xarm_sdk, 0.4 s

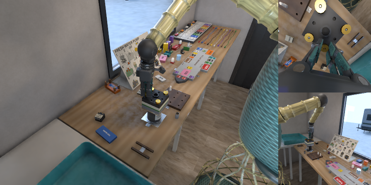R 607 122 196, 0 0 -100, -43 90 0, 22. Base. Camera 193 676 744, 50 -60 -63, -77 -64 0
arm.set_servo_cartesian([607.2, 122.1, 196.3, 179.7, -0.1, -154.8])
arm.set_gripper_position(165)
base.move(0.0, 0.0, 0.0)

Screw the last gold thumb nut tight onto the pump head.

arm.set_servo_cartesian([606.6, 121.3, 195.1, 180.2, -0.3, -203.9])
arm.set_gripper_position(88)
